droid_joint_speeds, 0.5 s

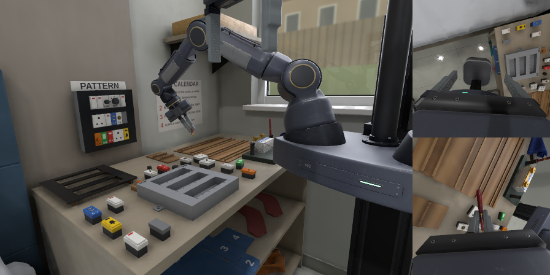R joints 42 46 -41 65 3 84 55, 199 -630 917, -45 30 -84, -68 49 54, 9. L joints -42 36 -5 73 -13 84 41, 445 -34 1147, 0 0 -100, 0 -100 0, 110. Torso joints 551. Base. Camera 680 239 1093, -53 -82 -21, -84 54 -3

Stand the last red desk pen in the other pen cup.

[-0.43, 0.22, -0.55, 0.59, -0.22, -0.08, 1.22, 0.95, 0.00, 0.00, 0.00, 0.00, 0.00, 0.00, 0.00, 0.00, 0.000, 0.000, 0.000, 0.000]
